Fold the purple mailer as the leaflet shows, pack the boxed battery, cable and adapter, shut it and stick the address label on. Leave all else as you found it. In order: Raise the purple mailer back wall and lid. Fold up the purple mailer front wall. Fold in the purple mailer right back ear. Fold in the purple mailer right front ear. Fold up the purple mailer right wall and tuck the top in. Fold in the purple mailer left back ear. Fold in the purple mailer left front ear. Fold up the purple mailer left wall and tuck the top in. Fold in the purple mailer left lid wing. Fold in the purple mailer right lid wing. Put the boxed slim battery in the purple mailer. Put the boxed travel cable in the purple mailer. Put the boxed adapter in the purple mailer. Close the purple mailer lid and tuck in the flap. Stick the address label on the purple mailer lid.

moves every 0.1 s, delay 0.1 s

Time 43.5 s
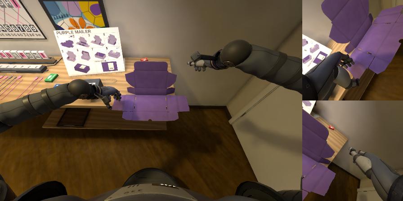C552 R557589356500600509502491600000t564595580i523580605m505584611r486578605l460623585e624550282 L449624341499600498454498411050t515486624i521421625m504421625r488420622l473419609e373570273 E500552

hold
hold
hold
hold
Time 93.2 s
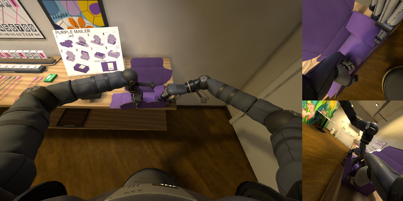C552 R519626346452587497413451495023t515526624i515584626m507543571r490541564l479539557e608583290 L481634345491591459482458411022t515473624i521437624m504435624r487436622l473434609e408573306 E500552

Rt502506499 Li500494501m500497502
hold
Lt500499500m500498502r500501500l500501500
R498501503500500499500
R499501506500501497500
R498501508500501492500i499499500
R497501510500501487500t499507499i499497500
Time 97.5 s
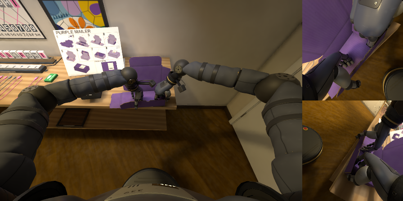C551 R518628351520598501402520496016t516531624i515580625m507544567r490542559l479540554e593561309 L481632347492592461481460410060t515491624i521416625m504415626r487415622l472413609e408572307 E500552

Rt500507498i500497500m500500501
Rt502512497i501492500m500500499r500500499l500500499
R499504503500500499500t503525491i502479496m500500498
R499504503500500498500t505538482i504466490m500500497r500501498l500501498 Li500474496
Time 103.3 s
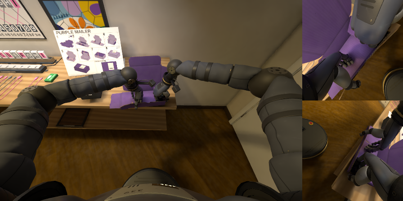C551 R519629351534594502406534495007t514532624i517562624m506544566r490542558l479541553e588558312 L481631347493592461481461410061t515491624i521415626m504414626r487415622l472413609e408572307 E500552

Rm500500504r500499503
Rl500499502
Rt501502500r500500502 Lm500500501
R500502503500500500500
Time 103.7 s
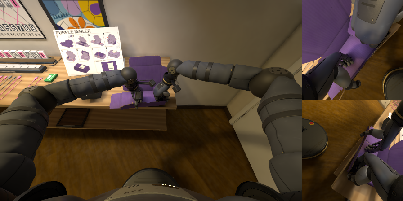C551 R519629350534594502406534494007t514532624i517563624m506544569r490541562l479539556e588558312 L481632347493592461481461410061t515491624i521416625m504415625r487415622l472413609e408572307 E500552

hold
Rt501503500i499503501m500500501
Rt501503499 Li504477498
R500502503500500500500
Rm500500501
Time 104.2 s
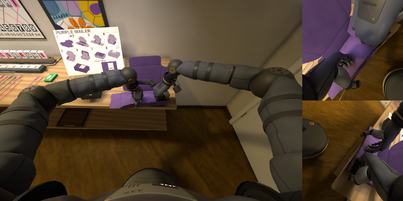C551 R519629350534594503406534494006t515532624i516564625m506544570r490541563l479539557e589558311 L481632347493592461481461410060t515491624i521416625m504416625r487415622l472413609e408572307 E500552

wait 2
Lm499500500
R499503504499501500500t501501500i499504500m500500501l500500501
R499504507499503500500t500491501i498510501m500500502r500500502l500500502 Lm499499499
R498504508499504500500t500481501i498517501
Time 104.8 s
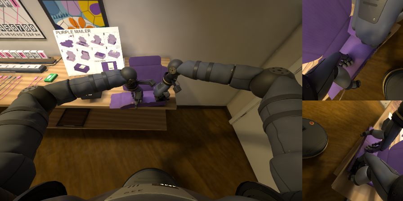C551 R519629350534594503406534494007t515532624i516564625m507543570r490541563l478539557e589558311 L481632347493592461481461410060t515491624i521416625m504416626r487415622l472413609e408572307 E500552

Rt500478500i498519501r500500502l500500502
Ri498520499m500500503r500500502 Lm501500500
Ri498518499r500499501l501500501
Ri497516498m499500504
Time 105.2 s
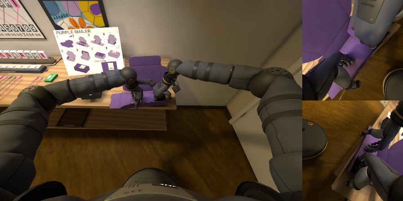C551 R518629350533594502406534495035t515511625i517578626m507543571r490541566l478539559e588558312 L481632347493592462481461410061t515491624i521415626m504415625r487415622l472413609e408572307 E500552

Ri497514499m499501504
Rm499501505
Ri496510499m500501505
Ri496509498m500501506
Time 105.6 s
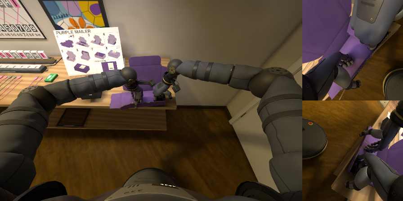C551 R518629351533594502406533495040t515509624i517586626m506543572r490540566l479539560e588558312 L481632347493592462481461410061t515491624i521415626m504415625r487415622l472413609e408572307 E500552

R501504508i496508498
R502504508m500502506 Li503478496
R502504508i495506499m500502506
R502503508i495504499m500502506 Li503479497
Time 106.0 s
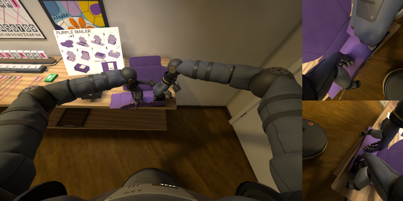C551 R519628351533594502406533495042t515509624i516588625m506543573r490540566l479539560e588558312 L481632347493592462481461410061t515491624i521415625m504415625r487415622l472413609e408572307 E500552

R502503508i495503499
R502501508i495501499
R503497508i494500499
R503492508i495499499 Li503480498
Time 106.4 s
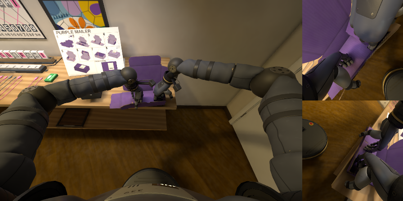C551 R519627350533594502406534495043t515509624i516590625m506544577r490540566l479539560e589557312 L481632347493592461481461410061t515491624i521415625m504415625r487415622l472413609e408572307 E500552

R503486507i496498500
R503481507500502501500i497498500m500499497
R505480507500501504500i497498500m500499496 Li503481499
R507481507499501508500i497498500m500499496
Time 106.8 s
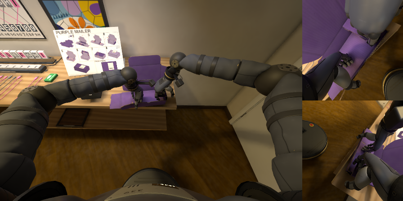C551 R521619351531595502405531495041t515509624i514586625m506544576r490540566l479539560e592554310 L481632347493592462481461410061t515491624i521414625m504415625r487415622l472413609e408572307 E500552

R509481508499500513500i498499500 Li503482499
R511481508499500517500e526503485
R511481508498500519500i499501499
R511482506498499519500i501501500 Li503482499
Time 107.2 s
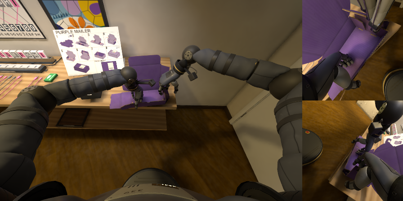C551 R523611352512599501401512493040t515509624i513584625m506544575r490540566l479539560e599554306 L481631347493592462481461410061t515491624i521415625m504415625r487415622l472413609e408572307 E500552

R512484504498499519500i502500500
R516488504498502517500
R521493504499505514500 Li503481498
R526498504500510512500i501500500
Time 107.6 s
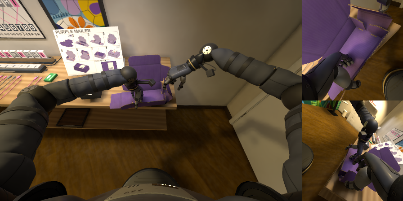C551 R528604352486599499401486494040t515509624i514584625m506544575r490540566l479539560e608559299 L481631347493592462481461410060t515491624i521416626m504415625r487415622l472413609e408572307 E500552

R530503504500514509500e527504472
R529506503499514506500
R522506503499511504500
R513505503500507503500
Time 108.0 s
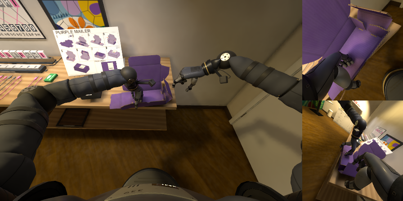C551 R540605353474597503404474513040t515509624i515584625m506544575r490540566l479539560e619562288 L481631347493592462481461410060t515491624i521416626m504415625r487415622l472413609e408572307 E500552

hold
Li502481497
R500502503
hold
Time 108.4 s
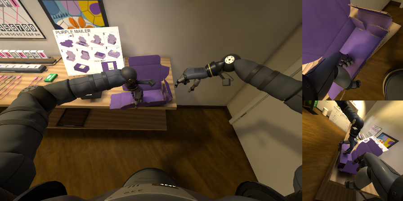C552 R542606353473596505405472516040t515509624i515584625m506544575r490540566l479539560e621563285 L481631347493592462481461410060t515491624i521416625m504415625r487415622l472413609e408572306 E500552

R501501506499501500500t500508500i500491500
R502500513499504501500t500511500i500488500 L499516495494501502500
R504499523498509503500t500511500i500488500 L498516495494501500500
R506498532497514504500t500504500i500495500 L498516496494501499500i503482499
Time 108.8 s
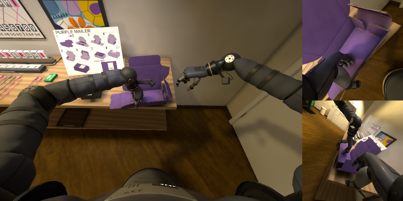C551 R542605356472596505407471521028t515517625i515575625m506543575r490540566l479539560e621563286 L481632347494592461481461410061t515491624i521415624m504415625r487415622l472413609e408572306 E500552

R506497538497516504500t500502500i500497500e492499510 L498516496494501499500
R505497540497517505500t501503500e491498511 L498516495494501499500
R502499541497517505500t501505499i501493499m500500499e488499514 L498516495494501499500m500500501
R496502543498517504500t500502500i500499500m500501500e485500516 Li503482499
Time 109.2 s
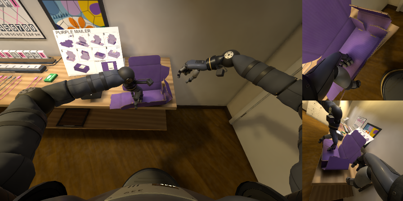C552 R545603372466594508417466544021t515521625i515571625m506543574r490540566l479539560e617563289 L481632347497592460478461411060t515491624i521415625m504416625r487415622l472413609e406573305 E500552

R490505542498517503500m500501500 L499516495494500501500
R486506539498517503500m500500501 Lm499499501
R481506531499513503500 Li503483499
R474506518500508502500
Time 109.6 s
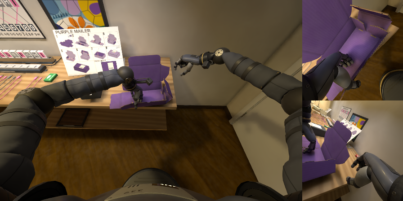C552 R540604388464592513432464564020t515522625i516571625m506544574r490540566l479539560e610563297 L481631347498592460479460411060t515491624i521415625m504417625r487415622l472413609e406573305 E500552

R473506507501504500500 Li504483499m500498501
R477505501
R486503500e496495504 Li504484499
R494502501 Lm500497501
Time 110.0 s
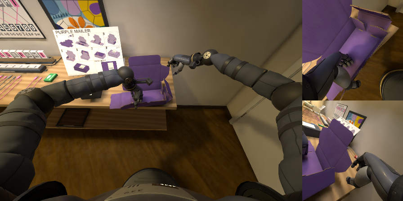C552 R530606390464592516435463567020t515522625i516571625m506544575r490540566l479539560e605563301 L481631347498592460479461411060t515491624i521415625m504417625r487415622l472413609e406573305 E500552

hold
R500503502 Lm499497501
hold
Lt502484500
hold
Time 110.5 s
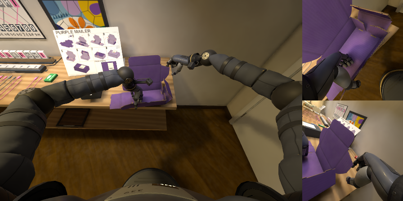C552 R529606390464592516435463567020t515522625i516571625m506544575r490540566l479539560e604562302 L481632347498592460479461411060t515491624i521415625m504417625r487415622l472413609e406573305 E500552

hold
Lt501486499
Lt501487498
Lt501488498
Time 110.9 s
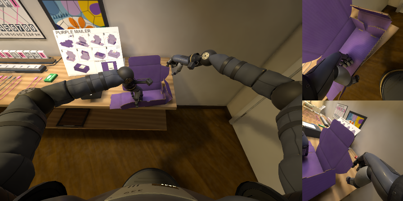C552 R529606390464592516435463567020t515522625i516571625m506544575r490540566l479539560e604562302 L481632347498592460479461411040t518471624i521415625m504416625r487415622l472413609e406573305 E500552

hold
hold
hold
hold
R500502498
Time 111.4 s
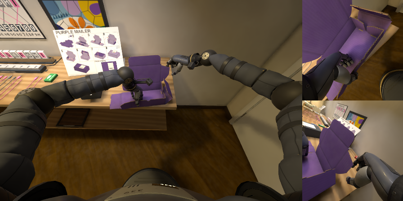C552 R529606390464592516435463567020t515522625i516571625m506544575r490540566l479539560e604562302 L481632347498592460479461411034t518465623i521415625m504416625r487415622l472413609e406573305 E500552

R501503493499500501500
R501503487
R501503484
R503502489
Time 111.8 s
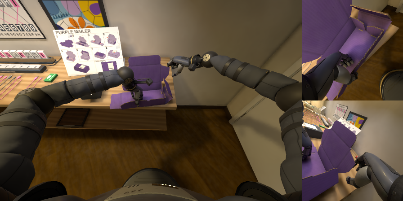C552 R529606386463592516435463567020t515522625i516571625m506544575r490540566l479539560e607562299 L481632347498592460479461411034t518465623i521415625m504417625r487415622l472413609e406573305 E500552

R506503497
R514504505
R523506510
R527508505501496500500
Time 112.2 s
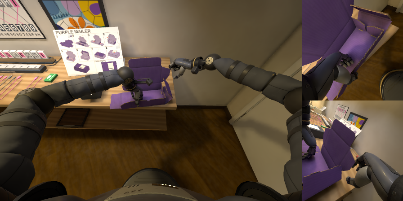C551 R532606383463592516435463567020t515522625i516571625m506544575r490540566l479539560e611562297 L481632347498592460479461411034t518465623i521415625m504416625r487415622l472413609e406573305 E500552

R524509497502492500500e508512489
R516509488503487500500e507512490
R508509483504484500500e505513491
R503510480505482500500e504513491
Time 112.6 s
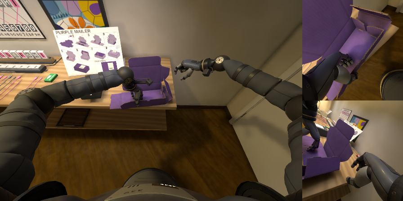C551 R542609380461591514427460555020t515522625i516571625m506544575r490540566l479539560e614569292 L481632347498592460479461411034t518465623i521415625m504417625r487415622l472413609e406573305 E500552

R502509480505482500500
R502509480504482501500
R502510481504482501500
R500510482504482501500
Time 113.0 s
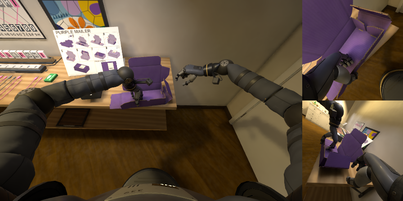C551 R543613370458590510415457530020t515522625i516571625m506544575r490540566l479539560e615574289 L481632347498592460479461411034t518465623i521415625m504417625r487415622l472413609e406573305 E500552

R497509484503482502500
R493510487501482503500
R491510490500482503500
R489510492499484505500e483506514
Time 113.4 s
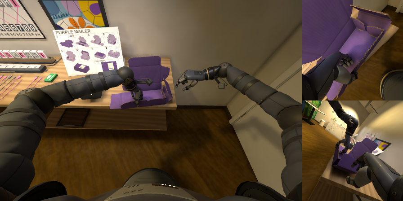C551 R542616363453588504412453508020t515522625i516571625m506544575r490540566l479539560e612577290 L481632347498592460479461411034t518465623i521415625m504416625r487415622l472413609e406573305 E500552

R487510494499487507500
R484511496499491509500
R481510498498496510500
R478508499498499509500e485521500
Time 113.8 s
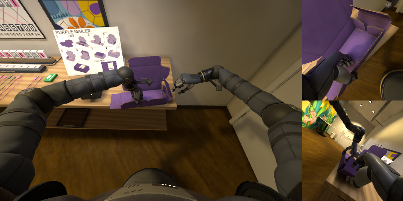C552 R536619359445583494417444491020t515522625i516571625m506544575r490540566l479539560e605581295 L481632347498592460479461411034t518465623i521415625m504417625r487415622l472413609e406573305 E500552

R477505500499500507500e487518499
R476505499499500504500e490511501
R477506499500500502500i499501500e493506502
R482507500
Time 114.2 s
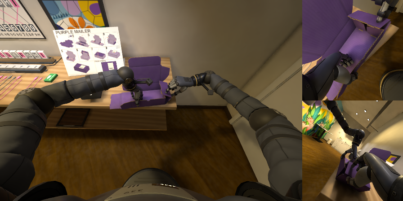C551 R526621357436577492424436491020t515522625i516571625m506544575r490540566l479539560e599587295 L481632347498592460479461411034t518465623i521415625m504417625r487415622l472413609e406573305 E500552

R488506501
R494504502
R498503502
hold
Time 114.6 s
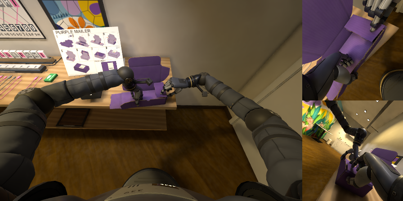C551 R520622357436576492424435491021t515522625i515572625m506544575r490540566l479539560e597589296 L481632347498592460479461411034t518465623i521415625m504417625r487415622l472413609e406573305 E500552

hold
hold
hold
Rt500501499
R499502502
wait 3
R498503502500500497500
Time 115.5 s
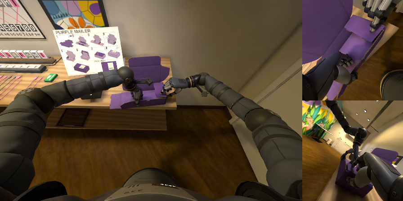C552 R520622356436576492424436491021t515522624i515572625m506544575r490540566l479539560e597589296 L481632347498592460479461411034t518465623i521415625m504417625r487415622l472413609e406573305 E500552

R497504503500500492500t501502501
R495505503501499487500
R494506503502499484500
R494506502502500482500i500499500
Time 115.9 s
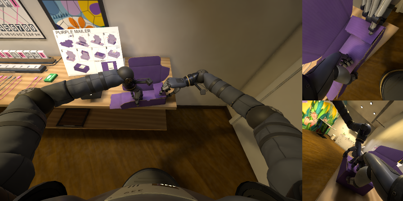C551 R519624357448585493416447489020t515523625i515572625m506544575r490540566l479539560e598586297 L481632347498592460479461411034t518465623i521415625m504416625r487415622l472413609e406573305 E500552

R495505502502500481500
R495505502502500481500
R495505502502500481500t499499500e496478512
R495506502502500481500e494478512
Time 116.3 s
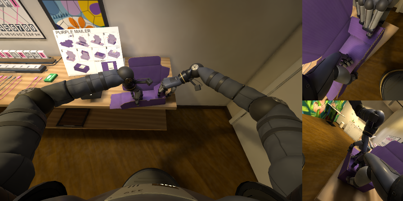C551 R517626356477597496404477487019t516523625i515571625m506544575r490540566l479539560e597576302 L481632347498592460479461411034t518465623i521415625m504416625r487415622l472413609e406573305 E500552

R496506502502500482500e491481512
R497506502502500486500e491486510
R498504502501500490500
R499503502t500500499
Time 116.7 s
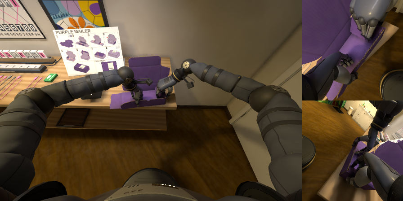C551 R517628356497600499401497487020t515522625i515571625m506544575r490540566l479539560e594571306 L481632347498592460479461411034t518465623i521415625m504416625r487415622l472413609e406573305 E500552

hold
R500503502500500500500
R500502502
hold
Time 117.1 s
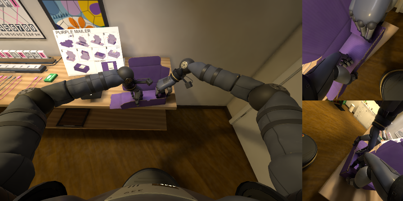C551 R517628356499600500401499487021t515521624i515571625m506544575r490540566l479539560e593570307 L481632347498592460479461411034t518465623i521415625m504416625r487415622l472413609e406573305 E500552

R500502503500500499500t500502500
R499503502500499496500
R499505502500499493500
R498506502501500489500t501502500
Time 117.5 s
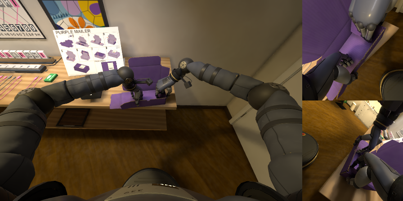C551 R517628356503600500401503486021t515522624i515571625m506544575r490540566l479539560e593569307 L481632347498592460479461411034t518465623i521415625m504416625r487415622l472413609e406573305 E500552

R497508502502500485500
R496508502502500483500
R497507502502500483500
R499505502502500486500
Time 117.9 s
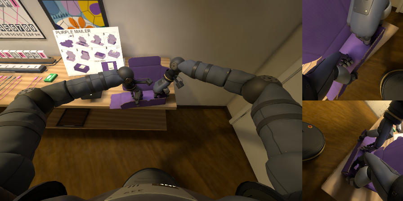C551 R517630356525597503404525487021t515522624i515571625m506544575r490540566l479539560e587565311 L481632347498592460479461411034t518465623i521415625m504416625r487415622l472413609e406573305 E500552

R499505502501500490500
hold
Ri501500500
hold
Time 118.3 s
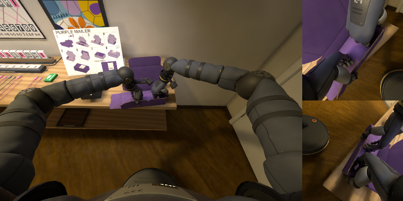C551 R517631356536593504408537488020t515522624i516571625m506544575r490540566l479539560e581562313 L481632347498592460479461411034t518465623i521415625m504416625r487415622l472413609e406573305 E500552

hold
Rt500515497i501485496m500500498r500500499l500500499
R501502502t503530490i504470489m500500497r500500497l500500497
Rt504541482i506461481m500500497
R498502502t505538482i504474487m500500497r500500497
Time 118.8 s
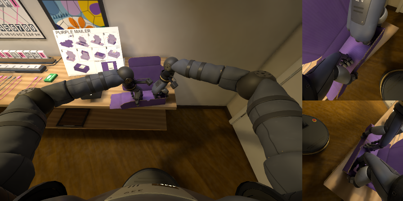C551 R518631357537593504408537488001t516531622i519551620m506544572r490540563l479539557e582562313 L481632347498592460479461411034t518465623i521415625m504417625r487415622l472413609e405573305 E500552

R496502502t505537482i502482492m500500497r500500497l501501498
R496502502t505537482m500500497l501501498
R497502502m500500497r500500497l501501498
R497503502i503482490m500500497r500500497l500500498
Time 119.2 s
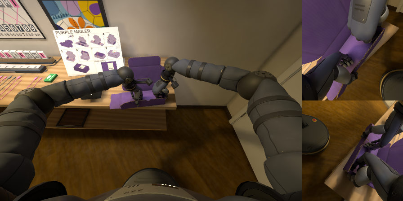C551 R518631357536593504408536488000t516533622i518551621m506544568r490540560l479540555e582562313 L481632347498592460479461411034t518465623i520415625m504416625r487415622l472413609e405573305 E500552

R498504502t506536481m500500497l500500498
R498504502500500499500m500500497r500501498l500500498
R499504502
R500505502t506535482m500501497r500501498l500501498
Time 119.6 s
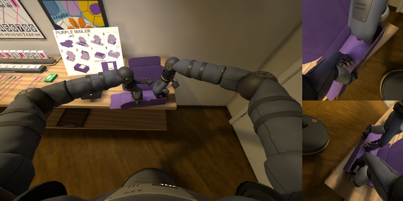C551 R518631357536593504408536488000t516533622i518552621m506544565r490540558l479540553e582562313 L481632347498592460479461411034t518465623i521415625m504416625r487415622l472413609e405573305 E500552

hold
R501505502e499496501
R501506503t506535481r499502499
R502507503
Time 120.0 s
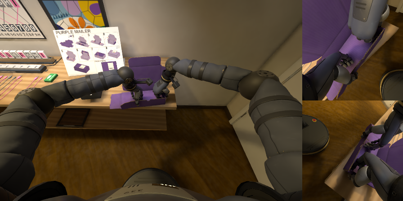C551 R519631357536593504407536488000t516534622i518552621m506545563r490541556l478541551e583561313 L481632347498592460479461411034t518465623i521415625m504416625r487415622l472413609e406573305 E500552

R502508503
R502511503
R502512503
R502513502t504533484i504477486l500501500
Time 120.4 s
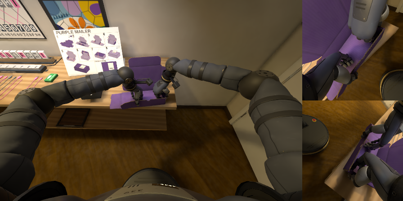C551 R519631357535593505407536488000t516534622i518552621m506545563r490543556l478541551e583562313 L481632347498592460479461411034t518464623i521414625m504416625r487415622l472413609e406573306 E500552

R502514503 L499517497494501501500
hold
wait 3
R500503504499500500500 L500503504499500500500
hold
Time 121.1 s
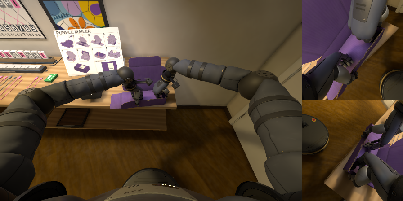C551 R519632358535593505407536488000t516533622i518552620m506545563r490543556l478542551e583562314 L481632347498592460478461411034t518464623i521414625m504416625r487415622l472413609e406573306 E500552

hold
hold
hold
R503511501501500497500 L500510497496501501500
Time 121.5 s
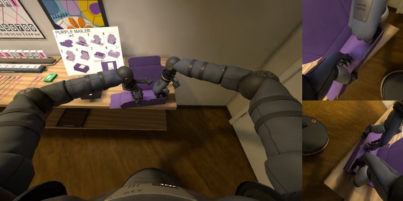C552 R519631357534594504407535488000t516534622i518552621m506545563r490543556l478542551e583562313 L481631347499592461478462410038t518465623i523409625m503414626r487415622l472413609e405573305 E500552

R505516501501500496500 L501514494493501502500
R505517501 L500515494
L500516495
hold
